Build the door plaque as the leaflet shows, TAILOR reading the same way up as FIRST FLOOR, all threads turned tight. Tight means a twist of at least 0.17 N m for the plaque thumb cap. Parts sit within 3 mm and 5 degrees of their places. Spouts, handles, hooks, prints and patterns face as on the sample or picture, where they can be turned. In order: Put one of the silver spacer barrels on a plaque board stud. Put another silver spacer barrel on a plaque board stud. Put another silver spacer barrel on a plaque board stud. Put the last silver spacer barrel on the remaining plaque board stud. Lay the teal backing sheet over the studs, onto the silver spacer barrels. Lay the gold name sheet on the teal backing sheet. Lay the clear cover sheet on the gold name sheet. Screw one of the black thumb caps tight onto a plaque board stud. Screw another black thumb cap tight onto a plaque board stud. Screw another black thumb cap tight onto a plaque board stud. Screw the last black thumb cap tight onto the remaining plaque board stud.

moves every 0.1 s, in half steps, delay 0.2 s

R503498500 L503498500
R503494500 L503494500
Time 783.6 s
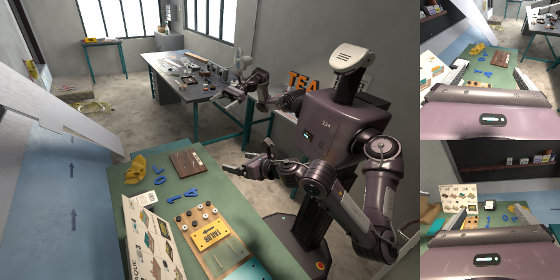C534 R508610487421530446444502583110e589644565 L522625402438538568576507565110e618646337

R503486500e499484502 L503486500e499486502
R503472500e500472500 L503472500e500474500
R506460499e500460500 L504460498e499462502
R506450499e496450502 L504452498e497456500
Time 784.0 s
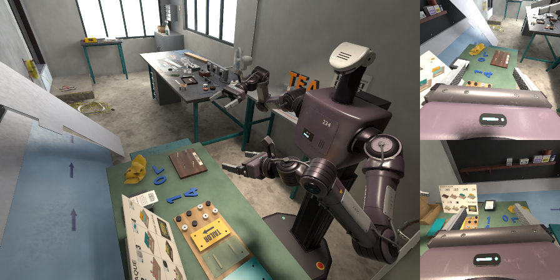C534 R508607487421530446444502583110e589641565 L522622403438538568576507565110e618642337

R504444498e493444505 L503446500e494450501
R503448500e495446503 L503448500e496452499
R503456500e499454502 L503456500e497456500
R503458500e500458500 L503458500e499460502
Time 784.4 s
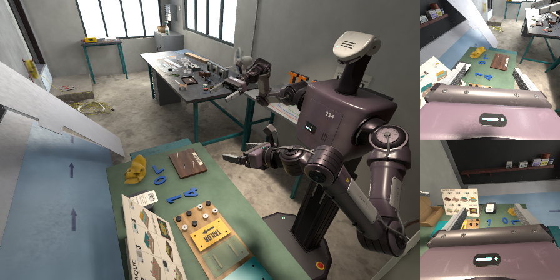C534 R508596487421530446444502583110e588629566 L522610402438538568576507565110e617632337

R503458500e500458500 L503458500e499460502
R503458500e500458500 L503458500e500460500
R504456498e499456502 L504458498e500458500
R504456498e499454502 L504456498e500458500
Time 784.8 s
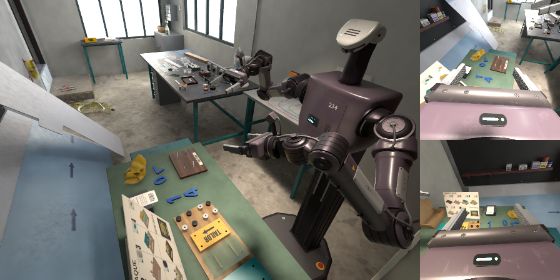C534 R508587487421530446444502583110e588621566 L522601403438538568576507565110e617623337

R503458500e502456501 L503458500e499460502
R503458500e502456501 L503458500e499458502
R504458501e500458500 L503460500e500458500
R506464499e504466498 L503466500e502464501
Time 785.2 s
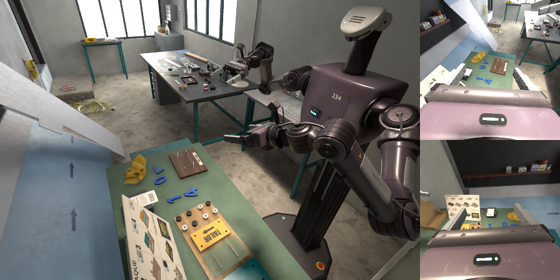C534 R508577487421530446444502583110e588611566 L522592402438538568576507565110e617614337

R504476498e505478497 L504478498e503474503
Re504490498 L504490498
hold
L503498500
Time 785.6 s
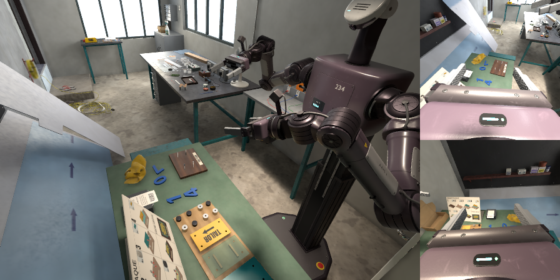C534 R508572487421530446444502583110e589606565 L522587402438538568576507565110e618608337

hold
hold
B500499499
B503495496
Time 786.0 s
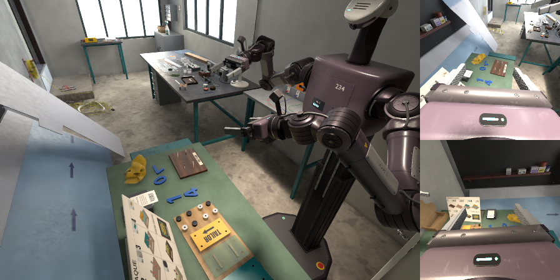C534 R508573487421530446444502583110e589606565 L522587402438538568576507565110e618608337

B508487491
R499500504 B514477484
B518467478
B522460473
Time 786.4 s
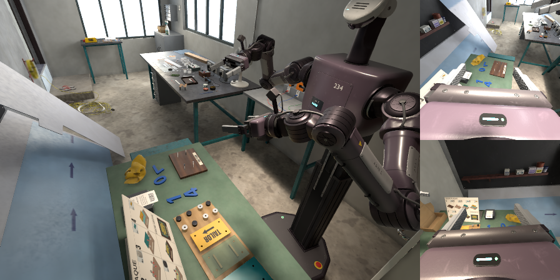C534 R506572492419530449447501585110e587606570 L517587408439538570577507563110e610608342

B526453468
B529448464
B530445462
B531443461
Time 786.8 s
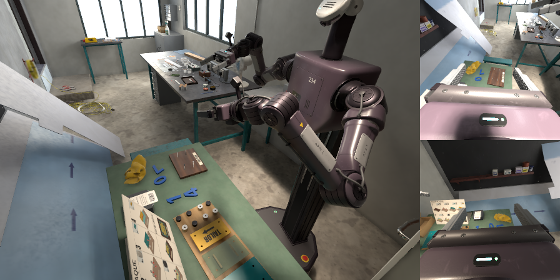C534 R491573522415530456455502589110e581607590 L495587437446538575583507555110e582608361

B531442460
B531442460
B530444461
B528448464
